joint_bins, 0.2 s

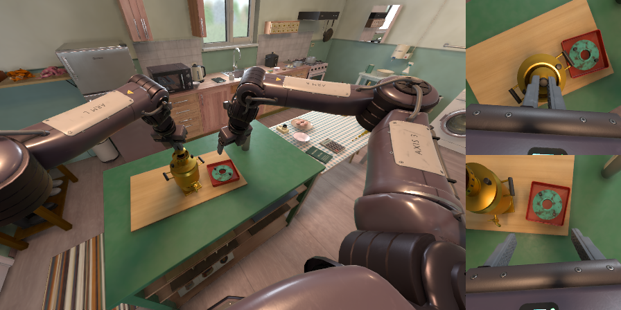R joints 117 53 -109 102 -72 2 -49, 572 -246 286, 37 6 -93, 15 -99 0, 87. L joints 106 -6 -108 44 -67 17 -64, 676 -60 276, 31 -17 -93, -48 -88 0, 12. Torso joints 794. Base. Camera 133 -40 682, 66 -33 -67, -44 -90 0

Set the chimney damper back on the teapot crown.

128 128 128 128 128 128 128 202 128 129 128 129 128 127 128 0 128 128 128 128
